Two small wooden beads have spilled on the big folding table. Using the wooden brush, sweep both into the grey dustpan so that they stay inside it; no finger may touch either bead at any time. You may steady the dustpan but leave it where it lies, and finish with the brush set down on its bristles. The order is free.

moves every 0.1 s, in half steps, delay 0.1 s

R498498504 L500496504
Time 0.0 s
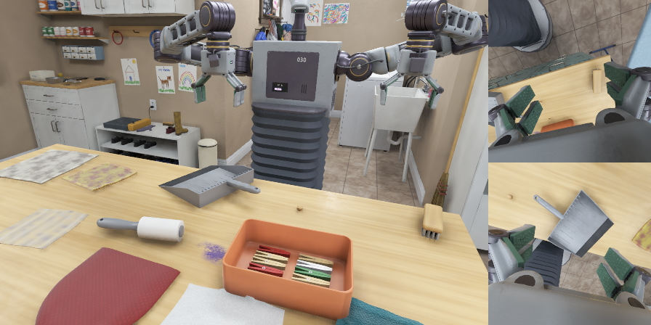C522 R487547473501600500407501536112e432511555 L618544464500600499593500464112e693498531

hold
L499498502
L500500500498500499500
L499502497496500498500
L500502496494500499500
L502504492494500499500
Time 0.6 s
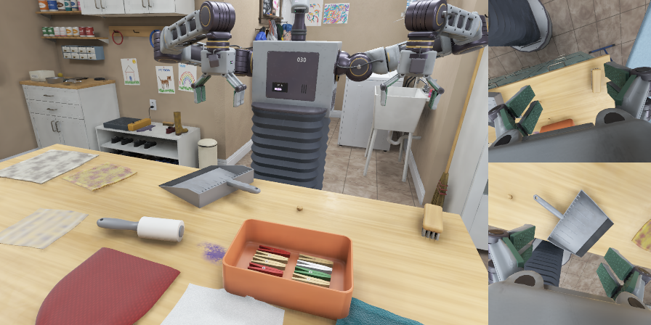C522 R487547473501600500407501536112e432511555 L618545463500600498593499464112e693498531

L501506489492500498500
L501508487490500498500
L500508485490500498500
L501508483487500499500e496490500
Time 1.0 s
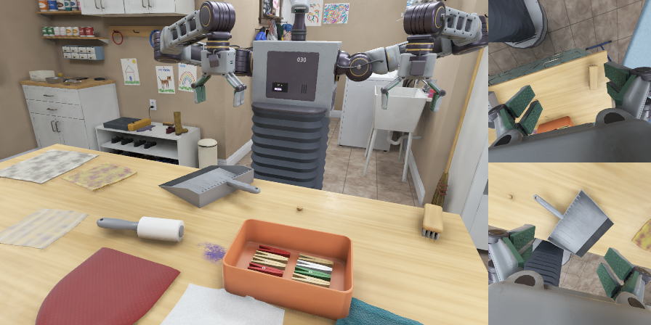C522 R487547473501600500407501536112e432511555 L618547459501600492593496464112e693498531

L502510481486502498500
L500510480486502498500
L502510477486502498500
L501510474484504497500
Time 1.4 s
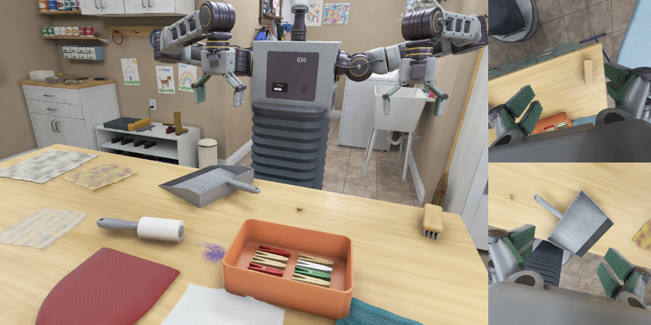C522 R487547473501600500407501536112e432511555 L618549455502599484593492463112e693498531

L500512471482504496500e494490495
L500512471480504495500e496488498
L500510471479506497500e498494499
L498508471479508497500e498496499
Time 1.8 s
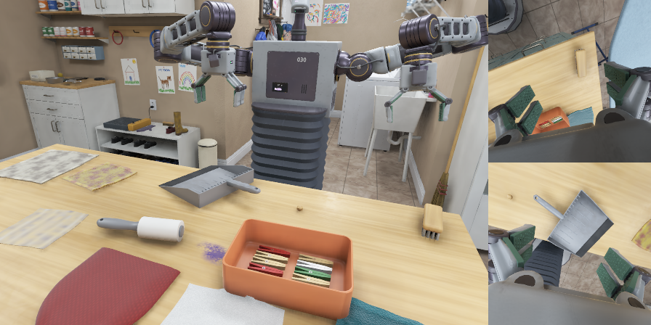C522 R487547472501600500407501536112e432511555 L619552448504596472591485463112e693497531

L499506469477508496500e497498497
L497506468477510496500e497500497
L497504468477510496500e499498497
L494504469476512495500e499498497
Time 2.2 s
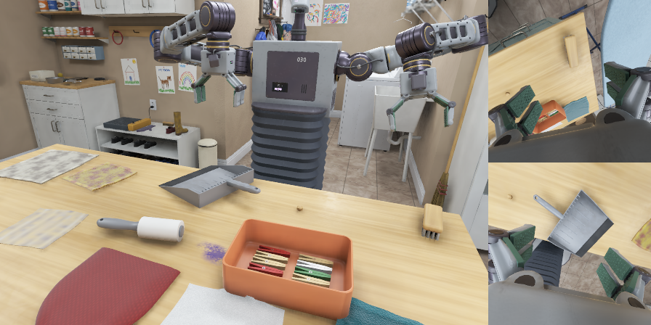C522 R487547473501600500407501536112e432511555 L618554441504590457589477460112e693497531

L493498468474514495500e499498497
L492498470476516495500e499500497
L491496472476516495500e500498500
L488492473474518495500
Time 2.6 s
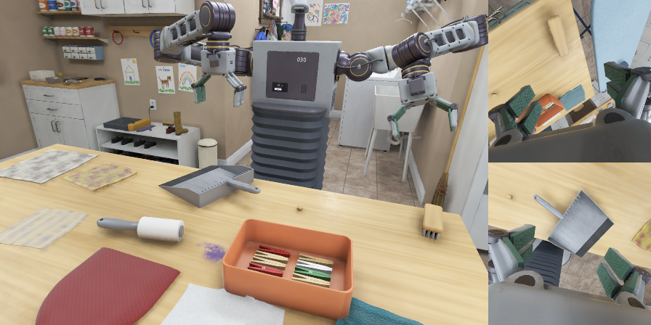C522 R487547473501600500407501536112e432511556 L617556433502581442583466456112e693497531

L487490474474518495500
L487486474475518493500e501502498
L487482476473520492500e498496499
L488480479474522490500e500500500
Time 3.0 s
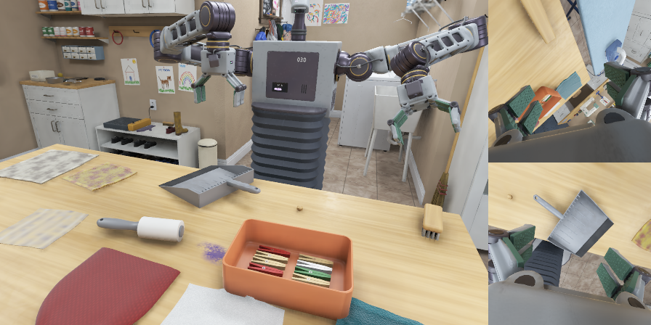C522 R487547473501600500407501536112e432511555 L614554426497569428576454453112e693497532

L487476481474522490500e502504501
L486476483474522490500e502504501
L487474485475522488500e502504501
L486470487473522488500e502506501
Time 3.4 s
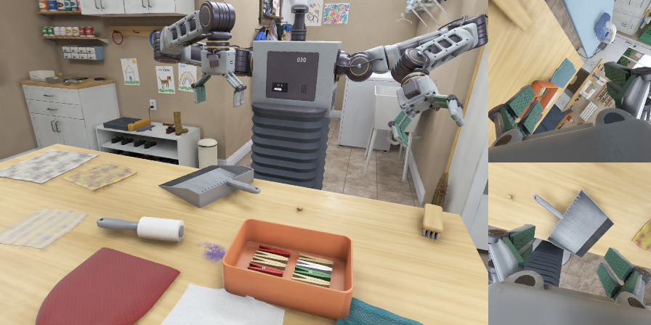C522 R487547473501600500407501536112e432511556 L612550421489554417564440452112e693496533

L485472489474522486500e504510500
L484474493476524485500e503510499
L483470494474524484500e504506502
L484472497474524484500e504506502
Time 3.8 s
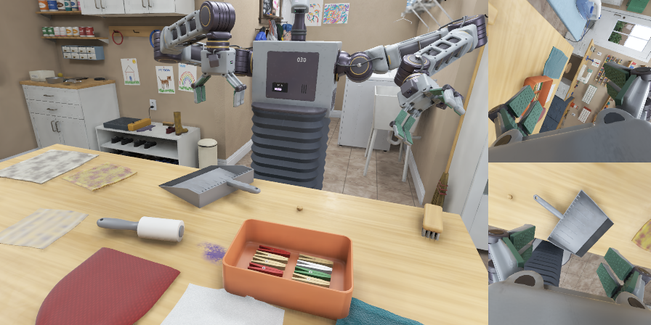C522 R487547473501600500407501536112e432511555 L608545418479540411549425455112e694497534

L484476501475524482500e504506502
L482478505476524480500
L482484510479524479500
L482486511480526477500e503506503
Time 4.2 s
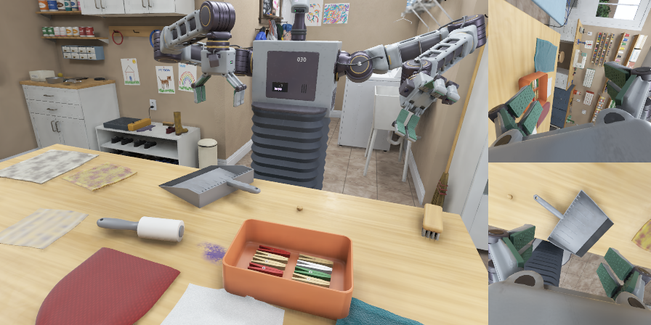C522 R487547473501600500407501536112e432511556 L605540418468527409531412463112e695497536

L480490515480526477500e501502503
L481494518480524476500e502506501
L482498520481524474500e504508502
L483504523483526475500e505506504
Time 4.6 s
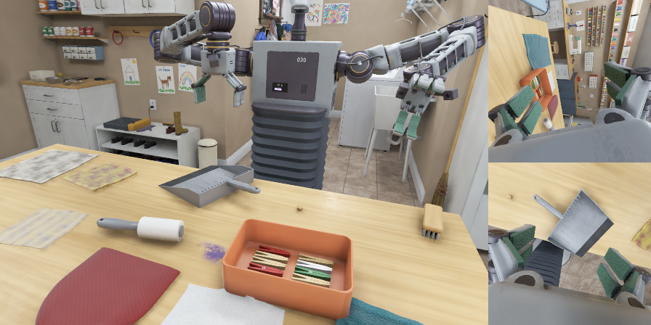C522 R487547473501600500407501536112e432511556 L601539420455520413509404473112e696497538

L485510524483526475500e502506501
L487514525486524474500e504506502
L488518527486524472500e505506504
L489522528487524470500e503506503
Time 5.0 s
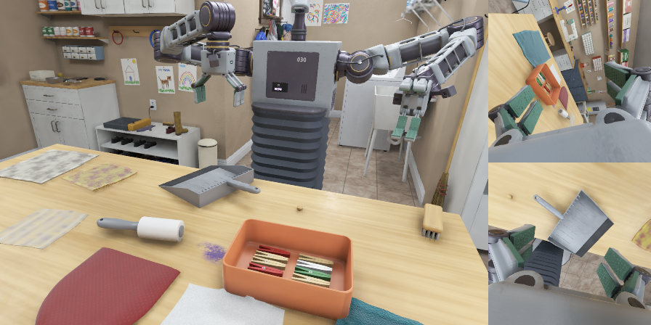C522 R487547473501600500407501536112e432511555 L598542424444520420486402486112e697498540

L494526528487522470500e502508501
L496528527489522471500e504506502
L500532529490522469500e502506501
L505536528490520469500e500506500
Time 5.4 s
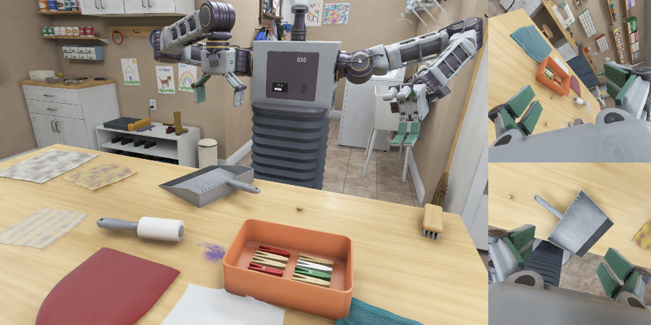C522 R487547473501600500407501536112e432511555 L596547429436525428463407500112e697498542

L505536527490520469500
L511538525492518470500
L513538524493518468500
L518540524493516468500
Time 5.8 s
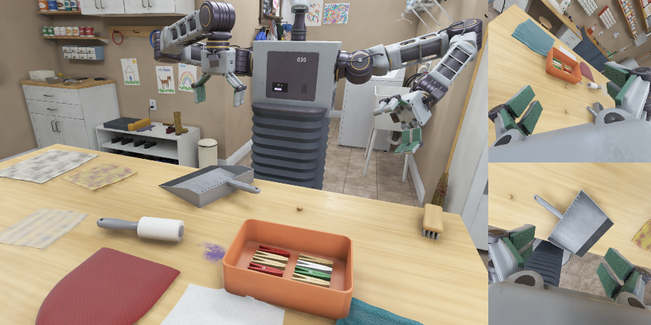C522 R487547473501600500407501536112e432511555 L598556434433535435444418513112e698500544

L519540522493516468500e502504501
L521540521494516469500e504510502
L527538519494514469500e502508501
L529538518494512469500e502506501
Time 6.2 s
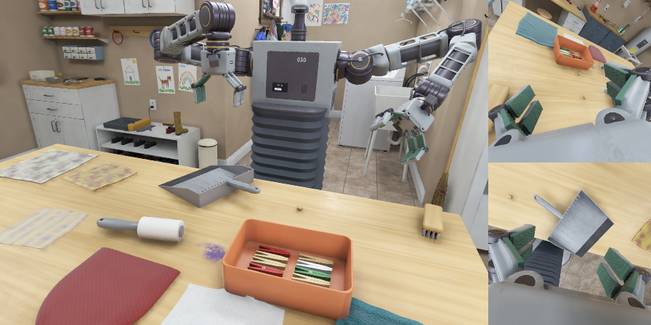C522 R487547473501600500407501536112e432511555 L602565438435547440429434525112e699500545

L528536515494512471500e504504502
L529534513494510471500e503508499
L532532512495510472500e504508502
L533530510495510472500e504506502
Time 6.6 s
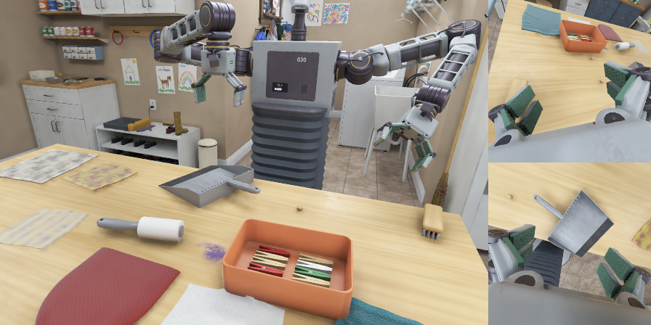C522 R487547473501600500407501536112e432511555 L608574441442558443419453534112e699500547

L534528511495508472500e502508501
L533526509495508473500e504508502
L534524507496506476500e503508499
L534520507496506476500e504508502
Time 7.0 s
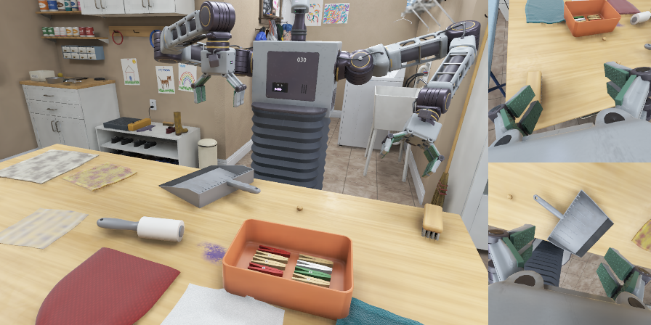C522 R487547473501600500407501536112e432511555 L616581442451567444413472541112e700501548

L532518506496506476500e503508499
L531518505496506476500e502510496
L531516503497504479500e503510499
L529512504496504480500e501506498
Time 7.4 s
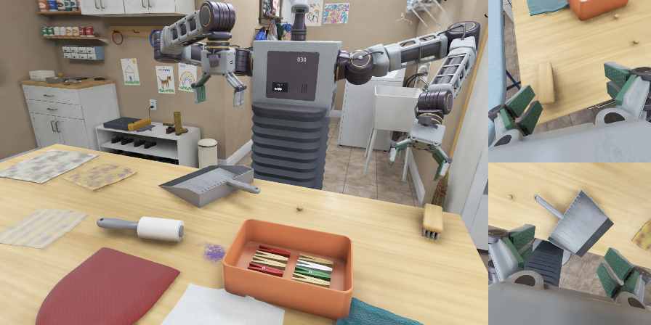C522 R487547473501600500407501536112e432511555 L623586443461572443412488546112e700501549

L527510504497504483500e503508499
L527510504497502483500e502508496
L525508503497502483500e502510496
L523506504496502485500e500510496
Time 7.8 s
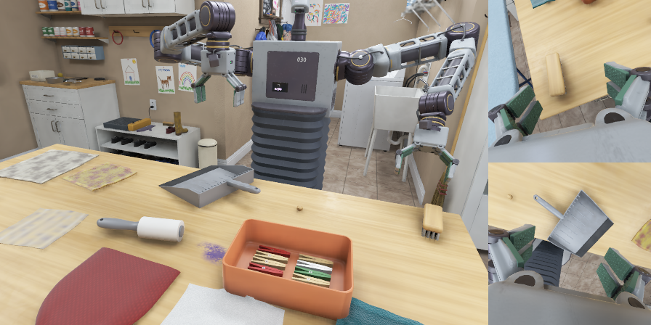C522 R487547473501600500407501536112e432511555 L629589443469575442412501548112e701502550

L519504502497502488500e502508496
L517502501499502488500e502506496
L517502501499502488500e502506496
L514502502498502490500
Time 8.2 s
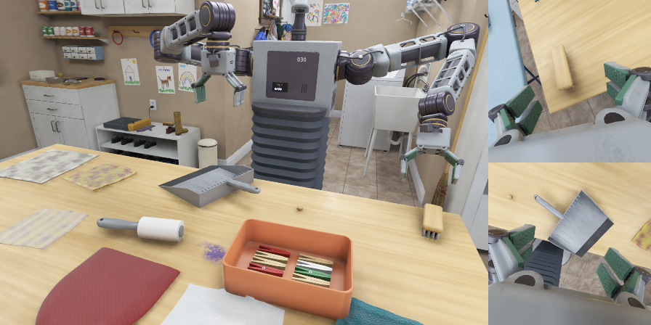C522 R487547473501600500407501536112e432511555 L634591442477577441414512550112e701503551

L512500503497500492500
L510500502499500493500
L505498502498500495500
L504496502
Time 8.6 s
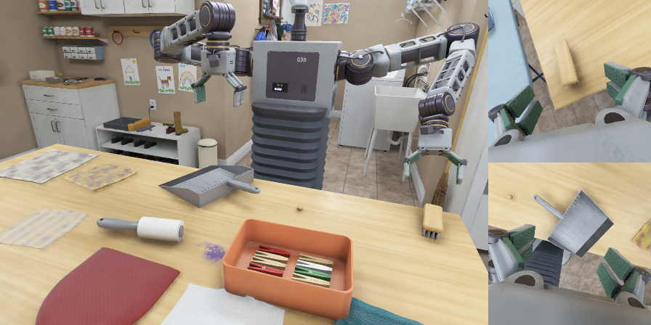C522 R487547473501600500407501536112e432511555 L637592442480578440415517550112e701503551

L503496503499500497500
L501496503
hold
hold
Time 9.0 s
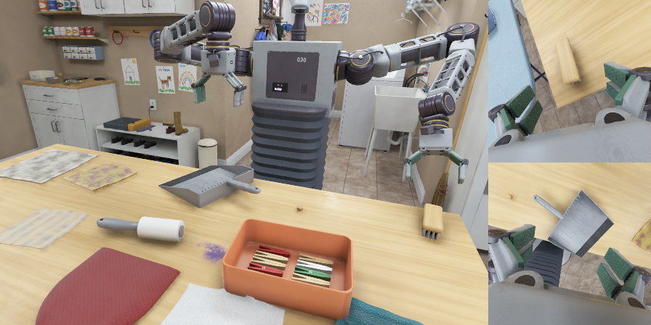C522 R487547473501600500407501536112e432511555 L638592442482577439416519550112e701502551

hold
hold
hold
L498494505
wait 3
L496508494500500500486
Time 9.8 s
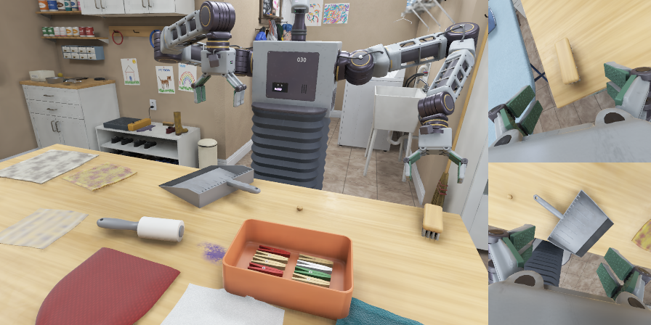C522 R487547473501600500407501536112e432511555 L637592443482577439416519550112e701502551

L494520484500500500464
L493534473
L491544467499502502473
L488542468
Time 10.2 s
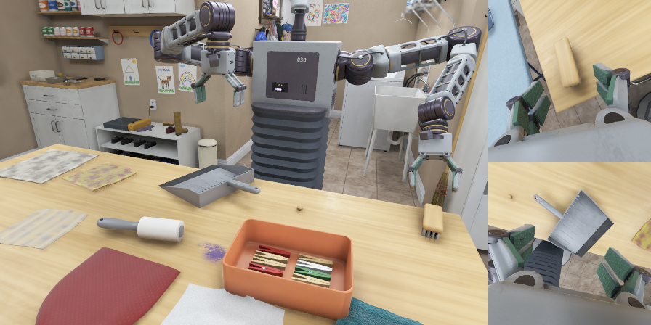C522 R487547473501600500407501536112e432511555 L637596439482578440416519550077e701507547

L490534474500500500497
L491526481
L493520486
R498496504 L496510494
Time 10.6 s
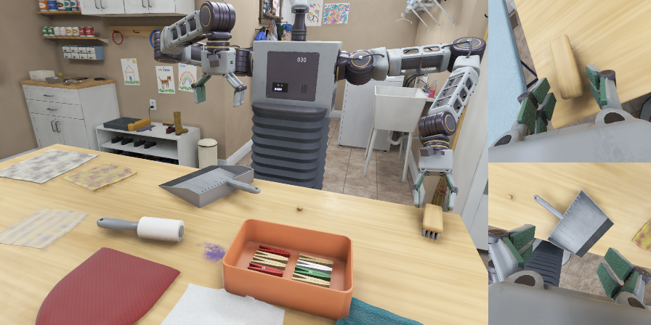C522 R487547472501600500407501536112e432511556 L635605432481578440416518551066e701515539

hold
hold
L498496504498500499460
L499496502498500499460
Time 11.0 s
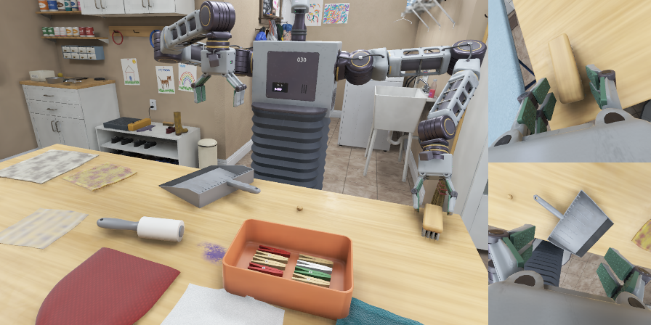C522 R487547472501600500407501536112e432511555 L634607431481578440416518551066e701517537

L499496502500500500460
L499496502500500500460
L498496504500500500490
L498496504500500500490
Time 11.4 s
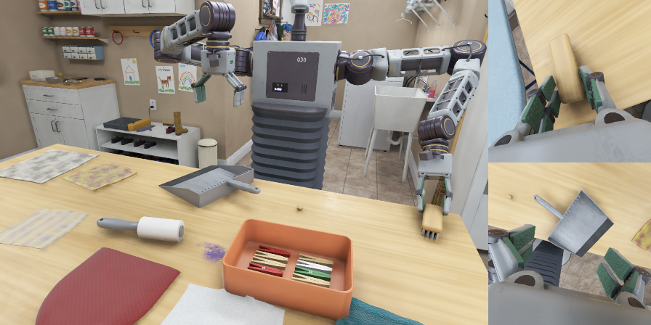C522 R487547472501600500407501536112e432511555 L634607431481577440416519550045e701517537

L498496504500500500490
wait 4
R483498514500502500500 L499478502
R465498528500506500500 L493460506
R441496543500508500500 L466456517500508500500
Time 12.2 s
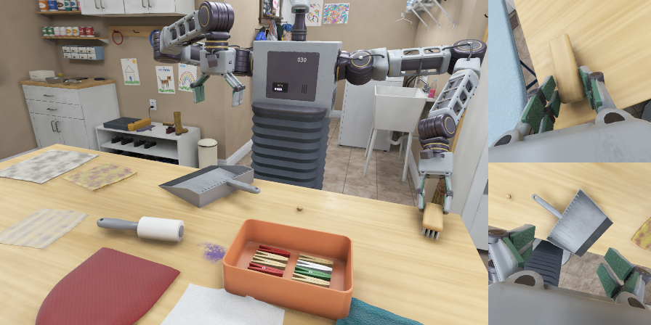C522 R485547474500600500407500537112e431511556 L634604431481577440416519550045e701516538

R424496555500510500500 L436464530501514498500
R410498562500514500500 L417478537501520498500
R407498565500514500500 L409488540501522498500
R408498566500514500500 L407496541501522498500
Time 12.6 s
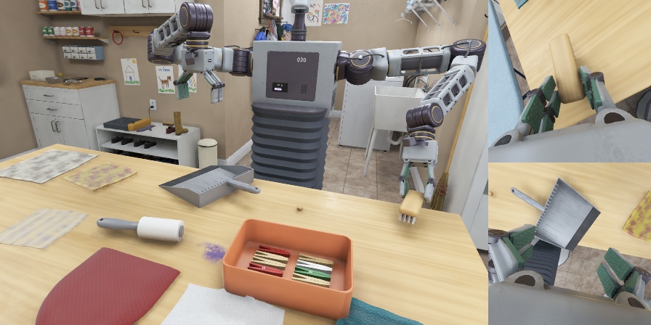C522 R468547485500600499411501545112e422513569 L621599437475578443422519560045e701516538

R411498565503514499500e466506579 L407496541501522498500
R409498564503514499500 L407496541503522499500
R408496566502514501500 L407494541503522499500
R408498566502514501500 L407496541503522499500
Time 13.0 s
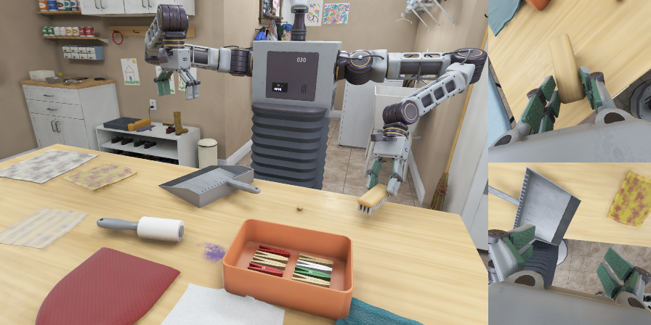C522 R449547499501600499416501554112e414515588 L601599446468579448433519572045e699523532

R408498566500514500500 L404496542503522499500
R408498566500514500500 L407496539503520499500
R408496566502514501500 L413496537503520499500
R409498564502514501500 L434500529500516500500
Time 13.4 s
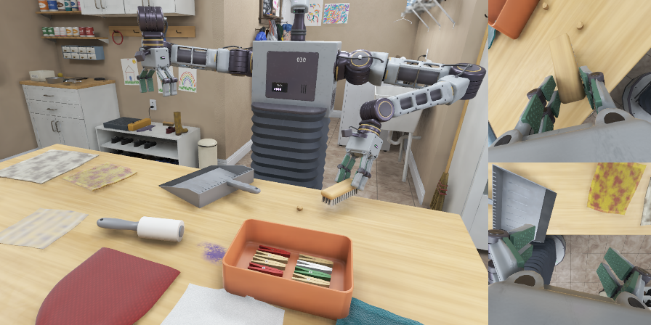C522 R429547512501600499422501562112e410519606 L581598454462581456445519582045e695535523

R411498565502514501500 L456506519500510500500e479532473
R417498561502512501500 L480506511500506500500e486514483
R423496557499512502500
R442496544499510502500
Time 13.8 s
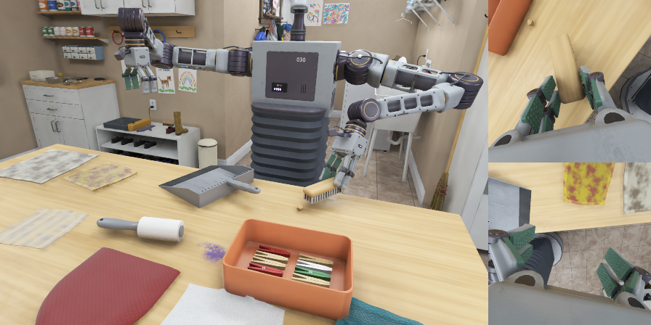C522 R410547525501600500428501570112e410522620 L573600457459581459451519585045e690542517

R465496528
R485496513502502501500
hold
hold
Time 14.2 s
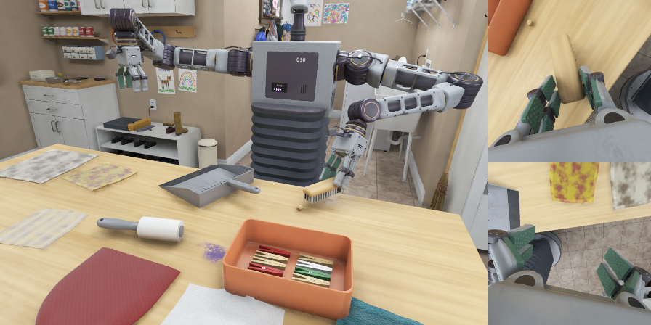C522 R403547531501600500431501572112e411523626 L573600457459581459451519585045e690542517

hold
hold
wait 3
R504494502 L504498500
hold
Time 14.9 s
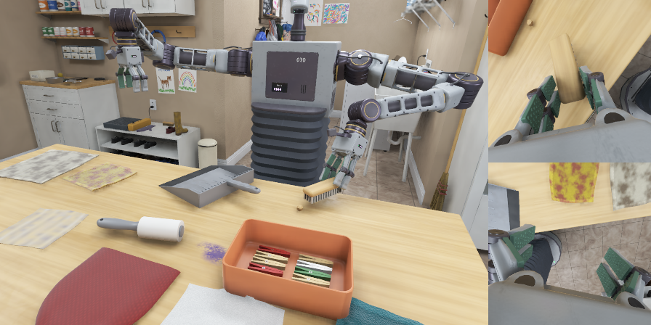C522 R403547531500600500431500572112e411523626 L573600457459581459451519585045e690542517

hold
hold
L499514502
L496528500
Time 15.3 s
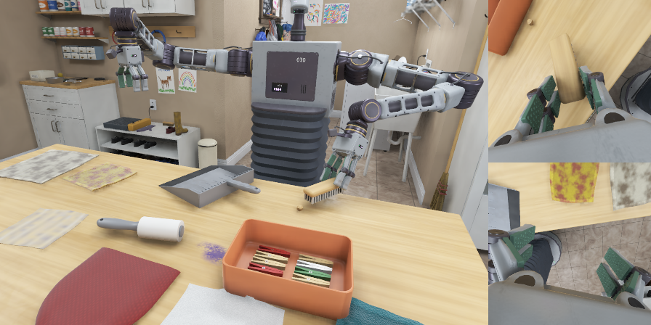C522 R404546531500600500431500572112e411523626 L573600457459581459451519585045e690541517

L484522493
L473506483500502500500
L467498476500504500500
L466496473500508500500
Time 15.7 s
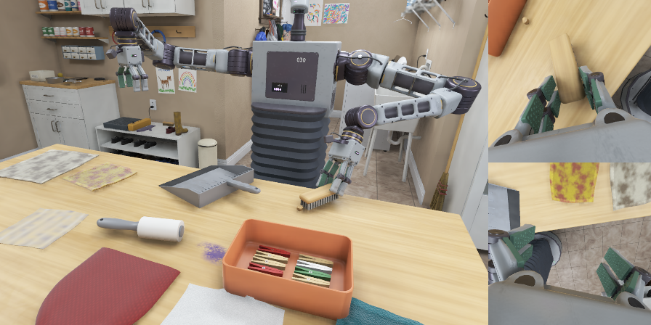C522 R404546531500600500431500572112e411523626 L569604455459581459452519586045e687546514

L465496471500510500500
L465498471499510502500
L463498470497510501500
L462496472497512501500
